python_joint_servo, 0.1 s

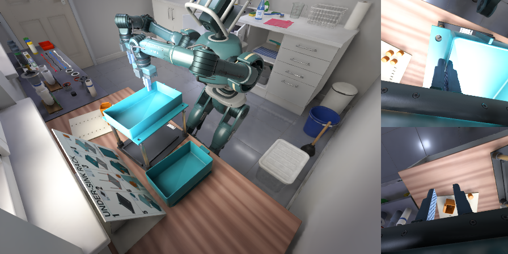R joints 130 72 -105 115 -69 106 -136, 360 -331 279, 0 0 -100, 0 100 0, 32. L joints 116 0 -97 79 117 -89 89, 412 -78 257, 0 1 -100, -20 98 1, 3. Torso joints 313. Base. Camera 734 624 742, -45 -54 -71, -77 64 0
right.servo_j([2.272, 1.254, -1.836, 2.003, -1.201, 1.844, -2.367])
right.gripper.move(0.032)
left.servo_j([2.031, -0.002, -1.693, 1.380, 2.047, -1.556, 1.546])
left.gripper.move(0.003)
torso.move(0.313)
base.move(0.000, 0.000, 0.000)

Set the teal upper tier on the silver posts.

left.servo_j([2.031, -0.006, -1.696, 1.378, 2.046, -1.560, 1.547])
left.gripper.move(0.000)
